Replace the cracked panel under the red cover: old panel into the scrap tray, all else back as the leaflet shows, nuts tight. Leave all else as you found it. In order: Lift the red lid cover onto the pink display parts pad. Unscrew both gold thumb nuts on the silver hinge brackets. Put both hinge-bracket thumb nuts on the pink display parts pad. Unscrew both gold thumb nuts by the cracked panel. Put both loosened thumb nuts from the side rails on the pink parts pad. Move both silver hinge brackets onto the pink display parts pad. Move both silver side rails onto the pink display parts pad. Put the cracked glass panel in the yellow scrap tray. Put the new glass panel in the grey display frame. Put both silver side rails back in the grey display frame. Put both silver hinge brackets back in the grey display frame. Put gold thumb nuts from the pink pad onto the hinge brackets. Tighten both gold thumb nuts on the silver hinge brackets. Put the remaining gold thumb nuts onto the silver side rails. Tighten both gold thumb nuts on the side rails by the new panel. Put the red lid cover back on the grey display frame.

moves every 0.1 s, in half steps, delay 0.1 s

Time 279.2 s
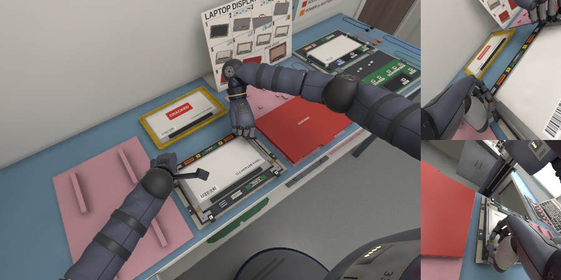C554 R524657370502600494524494403001t518535606i519556608m506545563r490543556l478542550e580600358 L466657332499600506517506402001t517465606i518444608m507455563r490458556l478458551e438601231

R500506498 L500504500
hold
hold
R500502502500528500500 L502504502500528500500e492478496
R500502502500556500500 L502504502500558500500
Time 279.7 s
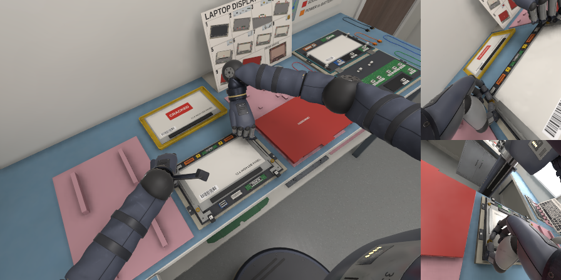C554 R524657370502600494521494402001t517535606i519556608m506545563r490543556l478542550e580600358 L466657332499600506514506401001t517465606i518444608m507455563r490458556l478458551e438602231

R500502502500568502500 L502504502500568500500
R500502502500566500500 L502504502500566500500
R500502502500564500500e572512507 L500504502500564500500
R500502502500564500500 L500504502500564498500
R502502502500568502500 L500504502500568500500
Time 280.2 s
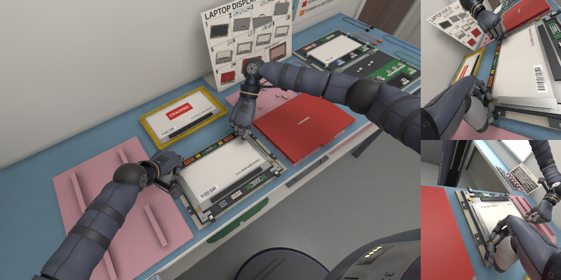C554 R524657370498600495467494406001t517535606i519556608m506545563r490543556l478542550e597605360 L466657332502600506461506408001t517465606i519444608m507455563r490458556l478458551e436594233

R502502502500576502500 L502502502500576500500e514516545
R502502502498580500500 L502502502500580498500
R502504502498582500500e582496492 L502502502500584498500
R502504502500586500500 L502502500500588500500
R504504502502586500500 L502502500500588500500
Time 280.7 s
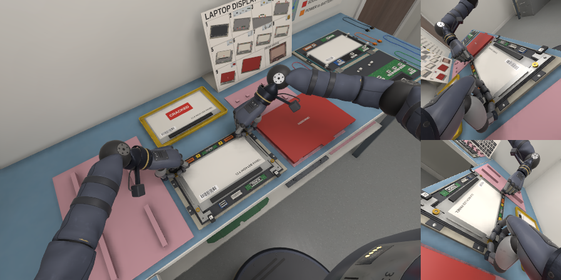C554 R524657371495600497410494458001t517535605i518556608m506545563r490543556l478542550e619607359 L467657332506600502407506463001t518465606i519444608m507455563r490458556l478458551e441598246

R504504500500582500500e549510484 L502502500500584500500
R502504500500580500500e531544473 L502502500500582500500
R502504498500584500500e510574459 L502502500498586500500
R502504498500588500500e492582456 L502502500498588502500
R502502500500566500500t502507497i501492496 L502502500500564500500
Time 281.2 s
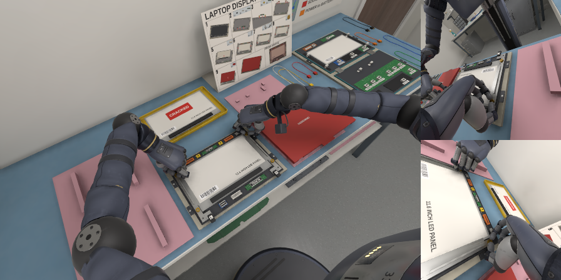C554 R525657371494600501404494527000t516535605i518557608m506545563r490543556l478542550e630614353 L467657332506600498406507533001t518465606i518444608m507455563r490458556l478458551e454596270

R500502500502528500500 L500502500500528500500
hold
hold
R500502500500502498500t501505498i501495497 L498502500498502500500t500495498i501505497
R500502500500498500500t500501500i500499500 L498502500498498500500t500499500i500501500
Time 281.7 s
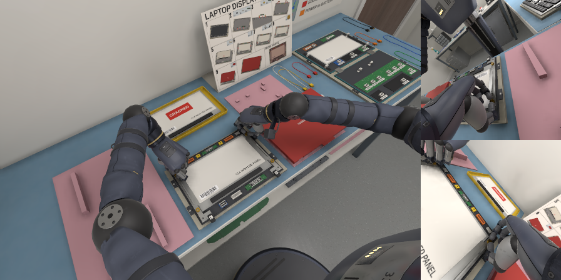C554 R525657371494600503416494553000t517535605i518557608m506545563r490543556l478542550e628621350 L468657332505600497419506559001t518465606i518444608m507455563r490458556l478458551e461595277

R500502498500466500500t500499500i500501500 L498500502500466500500t500501500i500499500
R500502498500432498500t500497500i500503500 L498500502500432500500t500503500i500498500e445504438
R498500500500416498500t500496500i500503500 L496500500500416500500t500504501i500497500
R498496502500414500500t500498500 L496498500500414500500t500503501
R498494504500414502500 L498496500502414498500t500500499
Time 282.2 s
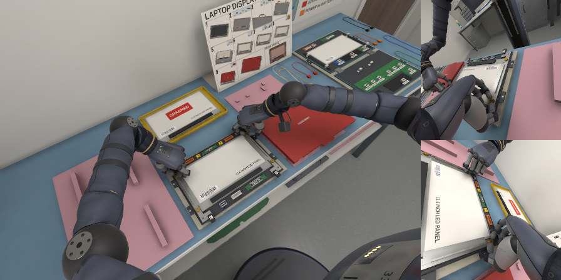C554 R525658371495600501400495507005t517532605i518560608m506545563r490543556l478542550e629615353 L467658332505600498401506513005t518468607i518441608m507455563r490458556l478458551e452596267

R498496502498410502500i499502500m500499505r500498504l500498504 L498496498502410498500t500499500i499498500m500500502r500501501l500501501e449506400
R496498500498406502500t501500501m500498507r500499503l500499503 L496498498502406500500m500501506r500503503
R496498498500408502500i500501499m500499509r500498507l501498506 L498500498502408500500r500501506l501502505e464488410
R498498498500412500500m500500506r500499504l500499502 L498500498502412500500m500500506r500501505l501501504e469468427
R498498498500420500500m500501504r500500504l501498503 L500498498502420500500m500500506
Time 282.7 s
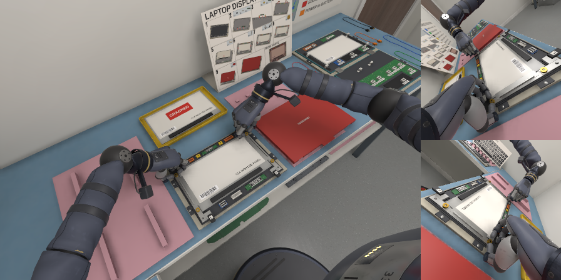C554 R524657371495600496429494430005t518532606i518562608m506543571r490541561l478540555e614612357 L466657332504600503424505435005t518468607i518439608m507456568r490460560l478460554e439597242

R500500498500432500500r500500502l501499503e424474509 L502500498502430498500r500500502l500500502
R500502500502438498500m500500502r500500502 L502500498502438498500t499500500r500500502
R500502500502440498500r500500502 L502500496500442500500r500500502l500500502e497502480
R500502498500438500500r500500502l500500501 L502502498500438500500m499500501r500500502e505540480
R500502498500434500500r500499501 L500504498500432500500r500500502l500500502e513566483
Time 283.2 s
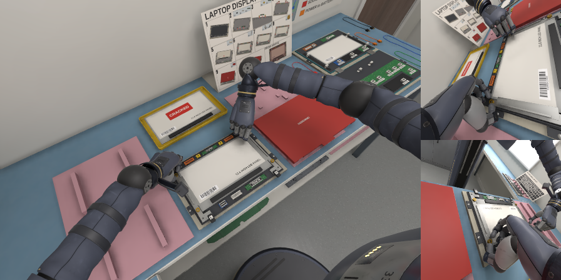C554 R524657370499600494484493401005t518532606i518562608m506543574r490541565l479539559e593607359 L466657332501600505477505403005t517467607i518438608m507456573r490460564l478460557e435590233

R500502498502434500500r500499501 L498500500502432500500r500500502e522580491
R500500500502454498500e454478494 L498498500502452500500
L498500500l501500501
L500500502500496502500
R500502500500500500500
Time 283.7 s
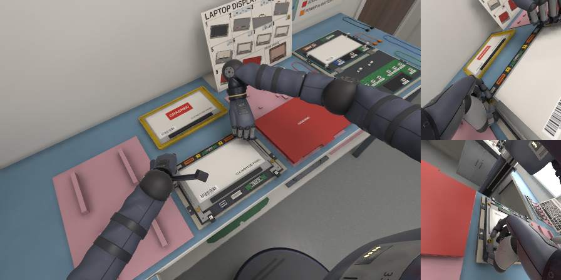C554 R524657370502600494523494403005t518532606i518562608m506543574r490540566l479539559e580601357 L466657332499600507517507402005t517467607i518438608m506457574r490460566l479461559e438604230

hold
hold
hold
hold
R502500498500502500500t500505500i500495500 L500500500500502500500t500495500i501506500
R500500498500504500500 L500500500500504500500
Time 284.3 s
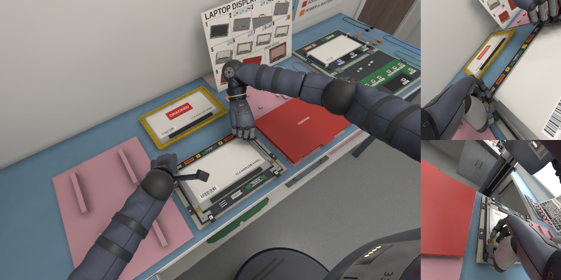C554 R524657370502600494524494403005t518532606i518562608m506543574r490540566l479539559e580602357 L466658332499600507517507402005t517467607i518438608m506457574r490460566l479461559e439604230

R500500500500504500500 L500500500500504500500
R500500500500510500500t500498500i501495500 L500500502500510500500t500502499i500501499
R500500500500532500500t500501498i501496498m500500499r500500499 L500500502498534500500t501497497i501505497m500500499r500500499l500500499e492474500
R500500500500558500500t500502498m500500498r500500498l500501499 L502500502498558500500t501492495i501509495m500500497r500500497l500500497e482438507
R500502504500568502500t500505498i500497498m500500497r500500497l500501498 L500500502500566500500t501489494i502511493e483426515
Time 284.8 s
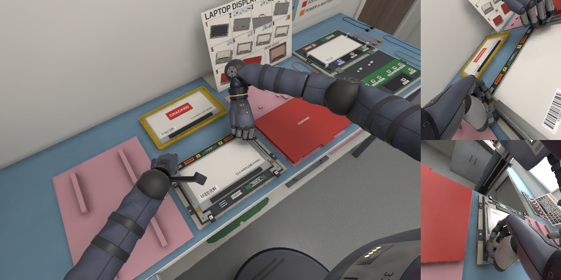C554 R524657370501600494511494401001t518534607i519556608m506543574r490540566l479539559e583603358 L466658332500600506504506400001t517466606i519443608m506457574r490460566l479461559e438601230

R502502504500566502500m500500497 L498500502500564500500m500500497r500500497e491446520
R502502502500564500500r500501498l500500498 L498500502500562500500t502488494i502511494m500500497r500500497l501499498
R500502502498562500500m500500498 L498500502500562498500m500500497l501499498
R500502502500568500500 L498500502500568498500m500500497r500500497l501499498
R502502502500578500500 L500500502500578500500m500500497r500500497l500500498
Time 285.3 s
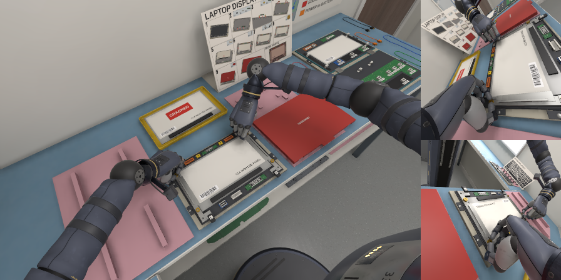C554 R524657370497600495452494412000t517535606i518557608m507543570r490541562l478539556e602608360 L466658332503600505447505416000t518465606i519444608m506456569r490460561l479460555e436592235

R502502502500586502500e592506492 L502500502500586500500e525520567
R502502502500590502500 L502500502500592498500m500500497r500499497l500500498
R502502502500592500500 L502500502500594498500
R502504500500588500500 L502500502500590498500e548498596
R502504500500584502500e541528476 L502500500500586500500m500499498r499499499l500499499
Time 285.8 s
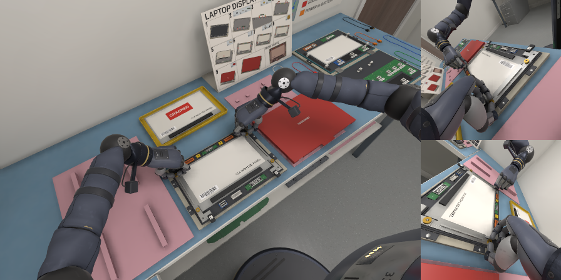C554 R524657371495600498404495474000t517535606i518557608m507543570r490541562l478539556e624609357 L467658332506600502402506480000t518465607i519444608m506456565r490459557l479459552e444597254

R502504498500584502500e516570457 L502500500498586500500
R502504498500590500500e494592446 L502500500498590502500
R502502500500578500500 L502500500498576500500r500498499
R500502500502542500500 L500500500498540500500
hold
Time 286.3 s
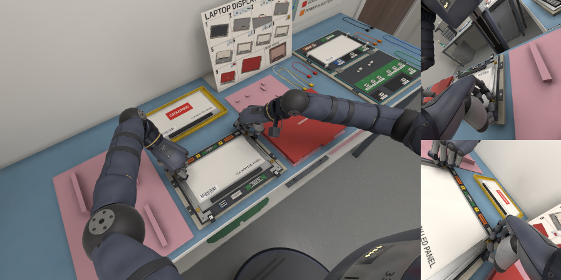C554 R525657371494600502413494549000t517535606i518557608m507543570r490541562l478539556e628623348 L468658332506600497416506554001t518465607i519444608m506455563r490458556l478458551e459594276

hold
R500504500500502498500t502503499 L500500502498502502500t500491495i502509495
R500504500500496500500t500501500i500499500 L500500502500498500500t500496498i501504498
R500504500498464498500t500499500i500501500 L498500502500466500500t500501500i500499500
R500502500498428498500t500498500i500502500 L496500502500428500500t500502500i499498500
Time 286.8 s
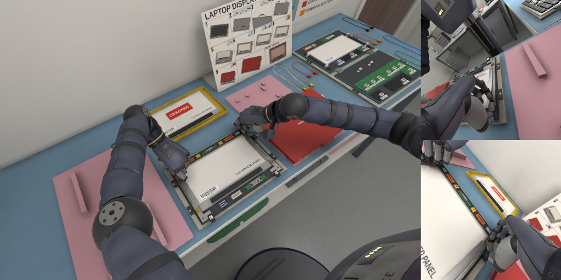C554 R525657371494600504415493553000t517535606i518557608m507543570r490541562l478539556e628624347 L468658332505600497419506558001t518465607i519444608m506455563r490457556l478458551e461594277

R498500500500412500500t500496500i500503500 L496500500500412500500t500504500i499497500e430506415
R496498500500410502500t500498500 L496498498498410500500
R498496502500410502500 L498496498500408498500t500501500i500498500
R498496502500404502500i499502500m500500502r500500502l500500502 L500498498500404498500i500499500
R496496500500402500500m500500503 L498500496500402498500i500498500m500501505r500502503l500501502e455494400
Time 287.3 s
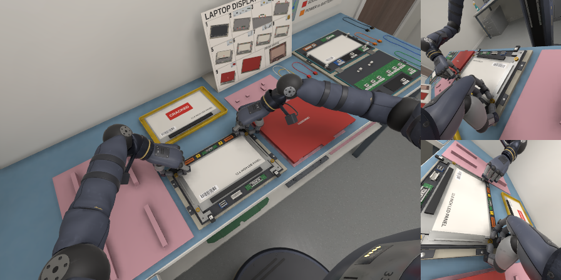C554 R525657371495600499401494488004t517532606i518560608m507543570r490541562l478539556e625616354 L467657333505600500400505495005t518468607i518441608m506455563r490457556l478458551e445596256

R496498498498410500500i500501500m500500504 L498500498502408500500m500502507r500503504l500502505
R498498498498416500500r500500502l501500502 L498500498502414500500m500502508r500501505l500501504e473468433
R500500498500424500500e420472512 L502498498502424498500m500500506r500501503
R500500500500436500500r500499501 L502498496502436498500m500499504r500500502l501501503
R500500500500444500500r500499501 L502502496500442500500m500500502r500500502
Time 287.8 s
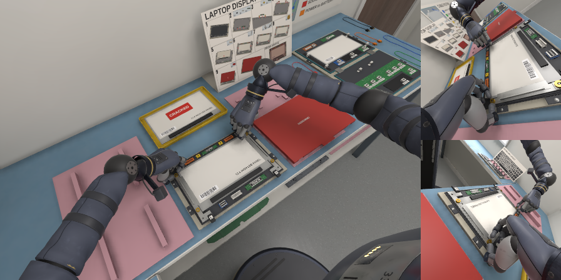C554 R524657370496600494449493414005t517533606i518562608m507543574r490541565l479539559e603612358 L466657332503600505443506418004t518468607i518438608m506458571r490459561l478460556e436590237

R500502498502444500500 L502502498500444500500m500499502r500500502l501501503e497500486
R500502498502440500500 L504502498500442498500r500500502e503540480
R500502498500436498500 L502502498500436500500r500500502e509566480
R498500498500434498500e434466495 L498500500500432502500r500500502l500500501e520574489
R500500498502454498500 L496500500502450502500r500500502
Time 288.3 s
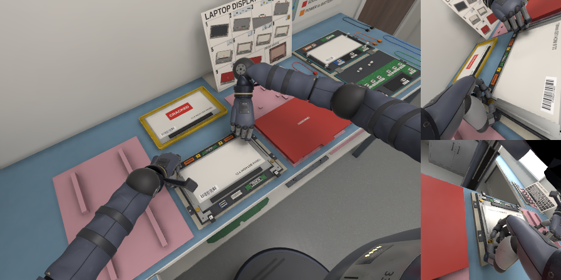C554 R524658370499600493496493400005t517533606i518562608m507543574r490540566l479539560e585606357 L467658332501600505488505401005t518468607i518438608m506456574r490460564l479461559e436594231

R500500500502482500500 L498500500502478500500e508526500
R502500500500496500500
hold
hold
hold
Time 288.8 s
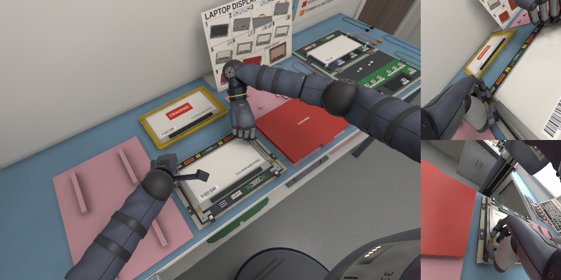C554 R524657370501600494524494403005t517533606i518562608m507543574r490540566l479539560e580603357 L466658332499600507517507402005t518468607i518438608m506456574r490460566l479461560e438602231

hold
R498502498 L500500498
hold
R500500500
hold
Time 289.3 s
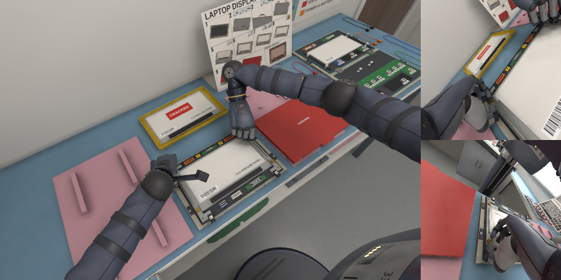C554 R524658370502600494524494403005t517533606i518562608m507543574r490540566l479539560e580603357 L466658331499600506517506402005t518468607i518438608m506456574r490460566l479461560e438602231

hold
R500500500500502500500t500505501i500495500 L500500500500502500500t499495500i500505500
R500500498500504500500 L498500500500504500500
R500500498500504500500t500504500i500495500 L498500502500504500500i500506500
R500500498500508500500t501498499i501494499 L500500502500508500500t500502499i500501499
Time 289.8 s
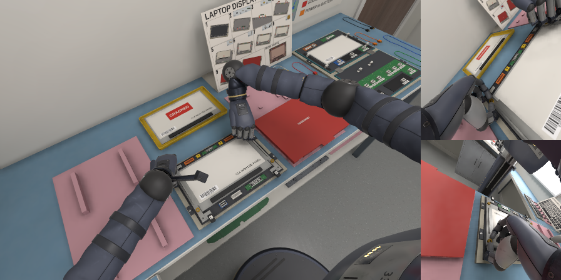C554 R524658370502600494522494403000t517535607i518558609m507543574r490540566l479539560e580603357 L466658332499600506515506401001t517465607i518442609m506456574r490460566l479461560e438601231

R500500500500530500500t501502497i501496497r500500499l500500499e530504509 L502500502500532500500t501497497i501504497m500500499r500500499l500500499e494472500
R500502502500554500500t501507495i501493495m500500497r500500497l500500497 L502502500498554500500t502492495i502508495m500500497r500500497l501500497
R502502504500564500500t501512494i502492494 L500500500500564500500t501489495i502511494
R502500502500566502500m500500497r500500497 L502500502500564500500m500500497r500500497
R502500502500564502500t502512494i502490494m500500497r500500497l501501498 L502500502500562500500t501490495i502512494m500500497r500500497l501500497
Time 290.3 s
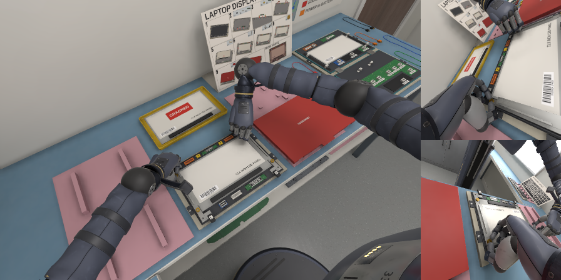C554 R524658370500600494488494401000t517535606i519556607m507543572r490540564l479539557e590605359 L466658332501600506481506402000t518464606i519442608m506456572r490460563l479461557e436595231

R502500500498564500500m500500497r500500497l501501498e574514503 L502500502500564500500m500500497
R502500500498568500500m500500497r500500497l501501498 L502502500500570500500m500500497r500500497
R502502500500576500500m500500497r500500497l500500498 L502502500502576500500t500489494m500500497r500500497l500500498e514514547
R502502500500582500500 L504500500502582500500
R504502500500588502500i502490495m500500497r500501497l500500498 L504500500500588500500m500500497r500499497l500499498
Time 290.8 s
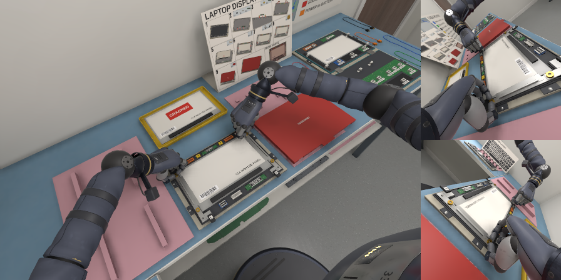C554 R524658371496600496431494428000t516535606i519556607m507543567r490540560l479540554e610610359 L466658332504600504426506433000t519464606i518443608m506456567r490460560l479461554e438596239

R504502500500592502500 L504502500500592500500
R504502498500592500500e563504483 L504502500500592500500m500500497
R502502496500590500500m500501498r499501499l500501499e541536470 L502502498498592500500m500499498r499499499l500499499
R502502494500590502500e518574453 L502502498498592502500
R502502496500592502500e496586446 L502502498500592502500
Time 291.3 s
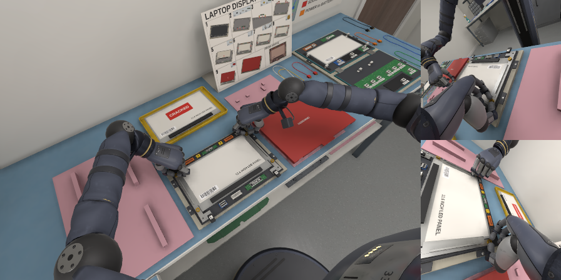C554 R525657371495600501401494512000t515535606i519556608m507544564r490541557l479541552e628613354 L467658332507600499402507519000t518465606i518443608m506455563r490459557l479460552e449597263

R502500496500578500500t505512494m500501499r500502499l500501499 L502500496500576502500r500498499l500499499
R500500496502542500500 L500500498500540502500
R498500496502512500500
hold
hold
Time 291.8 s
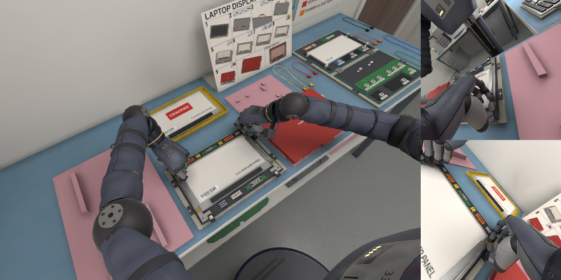C554 R525657371494600503416493554001t516535606i519556608m507545562r490543556l478542551e627626346 L468658332506600497419507559001t519465606i518444608m506455563r490457556l478458551e461595277

hold
R498502496500502500500t503510495i501491495 L498502498500502502500t500491495i502509494
R498502496500496500500t501504498i500497498 L498502498500498500500t500497498i501504498
R498502494500462498500t500499500i500501500 L496500500500462500500t500501500i500499500
R498502496500424498500t500498500i500502500 L496500500500424500500t500502500i500498500e441508435
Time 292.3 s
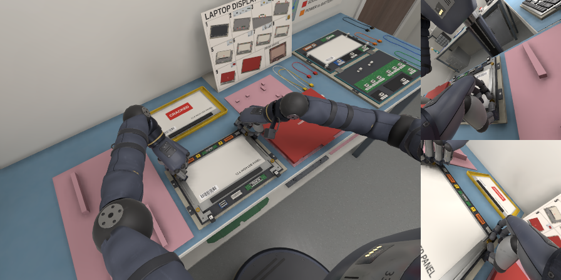C554 R525657371494600503414493550001t516535606i518557608m507545562r490543556l478542551e627626346 L468658332505600497417506556001t519465606i519444608m506455563r490457556l478458551e461595277

R496500496500408500500t500496500i500503500e502450534 L494500498500408500500t500504500i499497500
R496498498500406500500t500496501e486440541 L496498498500406500500t500503500
R498496502500406500500t500498500 L498496500502406498500t500501500
R500496504500406502500t501501500i500502500m500499504r500499502l500499501 L498498500502406498500t500499500i500498500m500500501
R498498498498406502500m500499506r500498506l501498505 L496498500502406500500m500501505r500501502l500501501e460496404
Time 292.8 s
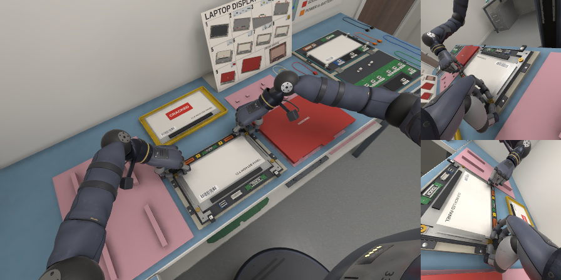C554 R524657371495600498405495468006t516531607i518560608m507545562r490543556l478542551e624614355 L467657332505600501404505474006t518468606i518440608m506455563r490457556l478458551e445597255

R496498498498410502500t501501500r500499504l500498503 L498498498502408500500t499499500m500502507r500502506l500502505e464476418
R498498498500414500500m500500506r500497504l501498506 L498498498502414500500m500502508r500502504l500501504
R498500500500424500500m499500506r500498504 L500498498502424500500m500500506r500502507l501501506
R500500500500434498500 L500498498502434500500m500499504e487464469
R500502500502440498500m500500503l500500502 L502502498502440498500m500499502r500500505l501501504e493480480
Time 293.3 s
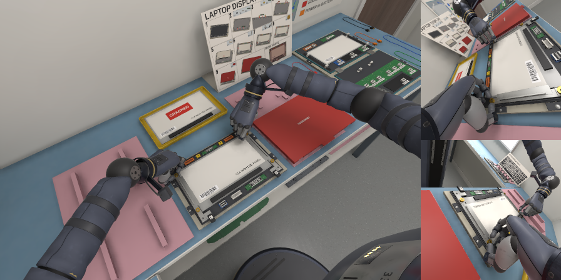C554 R524657370497600494456493411005t517532606i518561608m506544572r490539563l479539558e603611358 L466658332502600505450505413004t518467606i518438608m506457572r490460562l478460556e436592235

R500502500502440500500r500500502 L504502498502440498500r500500502l500500502e499514478
R500502498500436500500l500500501 L502502498500436500500m500500501e507550480
R500500498500432498500r500501501 L500500500500432500500e517576487
R498500498502440498500r500501501e440470493 L498500500502438500500e522574495
R500500498502466500500 L496500500502462502500
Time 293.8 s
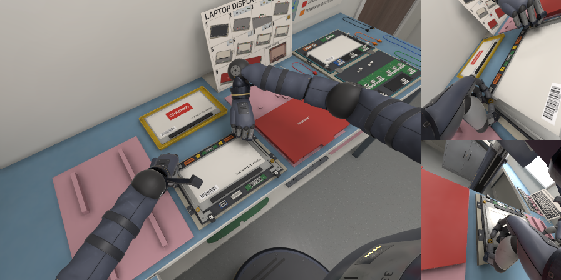C554 R524658370501600493514493401005t517532606i518562608m507544574r490540565l479539559e584605357 L466658331500600506507506400005t517467606i518438608m506456574r490460566l479461559e437599230

R502500500
hold
L502502500
Rt500505500i500495500 Lt500495500i500506499
R498500500500502500500 L500500500500502500500
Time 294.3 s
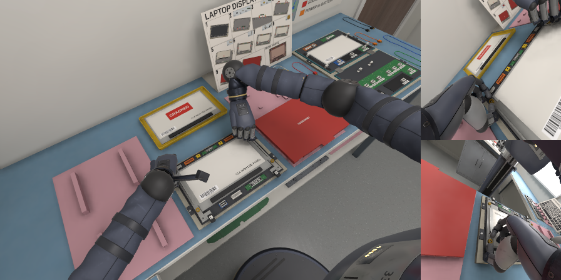C554 R524658370501600494523494403005t517532606i518561608m507544574r490540566l479539559e580603357 L466658332499600507517507402004t517467606i518438608m506456574r490460566l479461559e439604230

R500500500500504500500i500495500e502492504 L500500500500504500500t500496500i501505500
R500500498500504500500t500498500e504488506 L500500502500506500500t500501499i500501499
R502500498500512500500t501501498i501497498r500500499e512492509 L500500502498514500500t501497497i501504497m500500498r500500499l500500499
R500500500500536500500t501507495i501493495m500500497r500500497l500500498 L502502500498538498500t501492495i501508495m500500497r500500497l501500497e490470500
R500500502500560500500t502512493i502491494l501500497 L502502500500558498500t502489495i502510495m500500497e482438507
